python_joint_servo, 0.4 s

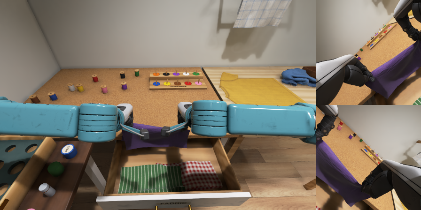R joints 94 33 -87 123 36 -91 87, 533 -84 885, 16 0 -99, 99 1 16, 0, tips 15 33 124, 21 44 123, 6 43 123. L joints 100 35 -93 127 38 -91 93, 519 100 890, 17 0 -99, -99 -1 -17, 0, tips 11 -57 118, 21 -42 122, 4 -69 123. Torso joints 198. Base. Head 0 40. Camera 201 0 1260, 76 0 -64, 0 -100 0
right.servo_j([1.633, 0.572, -1.515, 2.141, 0.621, -1.584, 1.522])
right.gripper.move(0.000)
right.move_thumb(0.015, 0.033, 0.124)
right.move_index(0.021, 0.044, 0.123)
right.move_middle(0.006, 0.043, 0.123)
left.servo_j([1.737, 0.619, -1.617, 2.219, 0.664, -1.580, 1.626])
left.gripper.move(0.000)
left.move_thumb(0.011, -0.057, 0.118)
left.move_index(0.021, -0.042, 0.122)
left.move_middle(0.004, -0.069, 0.123)
torso.move(0.198)
base.move(0.000, 0.000, 0.000)
head.move(0.000, 0.700)

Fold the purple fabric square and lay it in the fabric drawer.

right.servo_j([1.533, 0.573, -1.598, 2.142, 0.413, -1.548, 1.581])
right.move_thumb(0.019, 0.063, 0.111)
right.move_index(0.018, 0.028, 0.114)
right.move_middle(0.005, 0.037, 0.120)
left.servo_j([1.638, 0.611, -1.698, 2.219, 0.454, -1.567, 1.688])
left.move_thumb(0.018, -0.071, 0.111)
left.move_index(0.018, -0.029, 0.115)
left.move_middle(0.004, -0.066, 0.123)
